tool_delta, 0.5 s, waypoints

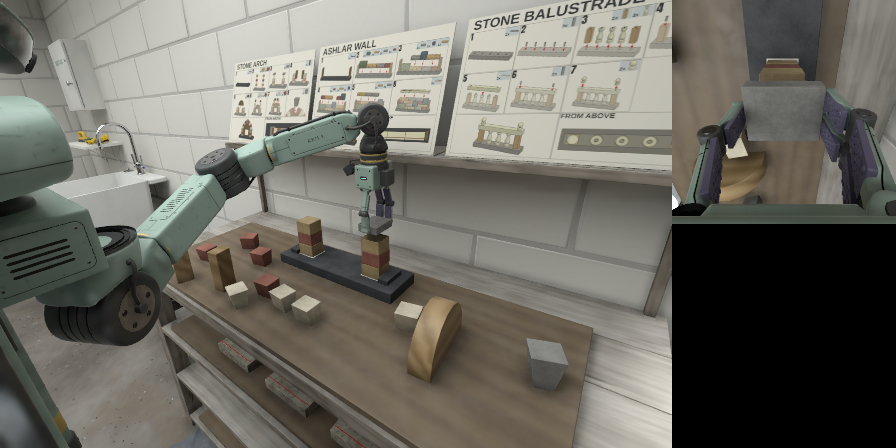R 78 304 764, 0 100 1, 64 -1 76, 69. Base. Camera 498, -2 37 93, 100 7 0

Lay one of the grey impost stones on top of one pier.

R500498510500501499494 B499500500
